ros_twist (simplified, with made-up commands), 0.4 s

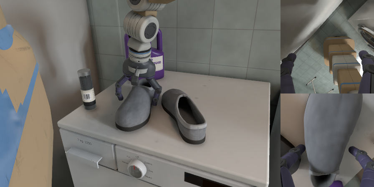R 467 -412 44, 25 2 -97, 47 87 14, 90, tips 0 -54 146, 0 53 146. L 441 172 216, 0 0 -100, 0 -100 0, 126, tips 0 75 146, 0 -74 147. Camera -128 -239 362, 86 -26 -43, -32 -95 -6

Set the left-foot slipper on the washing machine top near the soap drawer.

right_twist: {linear: {x: -0.013, y: 0.003, z: 0.091}, angular: {x: -0.02, y: 0.02, z: 0.00}}
right_gripper: {position: 0.090}
right_thumb: {thumb_x: 0.000, thumb_y: 0.000, thumb_z: 0.000}
right_index: {index_x: 0.000, index_y: 0.000, index_z: 0.000}
left_twist: {linear: {x: 0.000, y: 0.000, z: 0.000}, angular: {x: 0.00, y: 0.00, z: 0.00}}
left_gripper: {position: 0.126}
left_thumb: {thumb_x: 0.000, thumb_y: 0.000, thumb_z: 0.000}
left_index: {index_x: 0.000, index_y: 0.000, index_z: 0.000}
